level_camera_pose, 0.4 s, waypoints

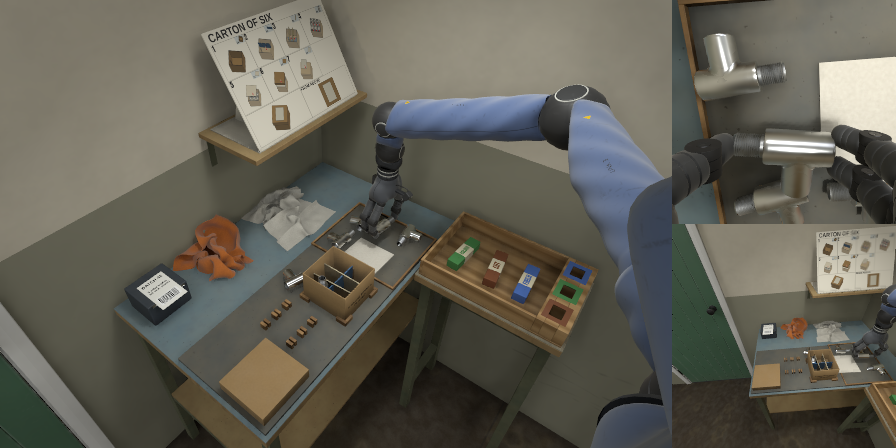R 143 914 1032, 0 100 0, -72 0 -70, 81, tips 0 -53 176, 15 51 178, -15 50 178. Base. Camera 988, 0 67 75, 100 0 0
R536729508500600500428500430081t500500500i500500500m500500500 B500500500

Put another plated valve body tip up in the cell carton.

R500724492500600500409500459066t500515498i500487499m500487499
